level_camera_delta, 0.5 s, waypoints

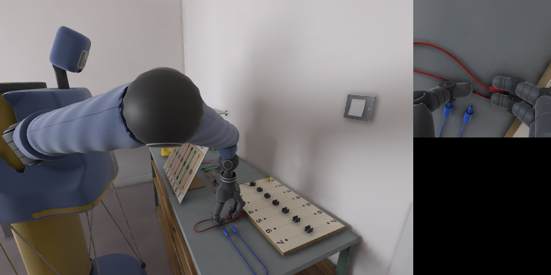R 80 560 668, 0 100 0, 75 0 66, 30, tips 0 -27 159, 15 25 160, -15 26 160. Base. Camera 566, 0 29 96, 100 1 0

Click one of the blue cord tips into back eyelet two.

R500441498499501500493t500504499i500498499m500498499 B500500500
